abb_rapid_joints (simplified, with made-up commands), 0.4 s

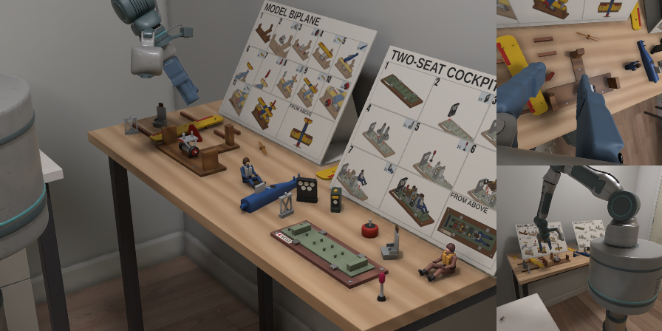R joints -9 52 105 -68 30 -65, 609 -22 129, 23 -43 -88, -70 -69 16, 55. Torso joints 337. Base. Camera -646 -1339 726, 68 62 -39, 66 -75 -4
MoveAbsJ [-9.1,52.4,105.1,-67.6,29.6,-65.5], v10, fine, tool0;
g_MoveTo 54.7;
Set_torso [337.4];
Set_base [0.0,0.0,0.0];

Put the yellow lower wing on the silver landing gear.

MoveAbsJ [-9.8,54.0,109.1,-112.5,23.3,-37.9], v500, fine, tool0;
